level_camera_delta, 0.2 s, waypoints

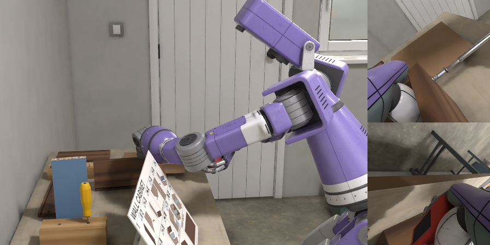R 69 711 1794, -98 6 -17, 17 55 -82, 35, tips 9 22 123, 27 68 125, 6 75 125, -13 63 121. L -132 751 1755, 0 100 2, 8 2 -100, 10, tips 15 -32 124, 20 -57 125, 4 -57 124, -12 -55 121. Base. Camera 791, 0 29 96, 100 1 0

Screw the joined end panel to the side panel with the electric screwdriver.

R487500501498500499485t512549475i493473490m499480494r501499500 L504519497501501500490t503473490i500512495m500503499r500503499 B501500500
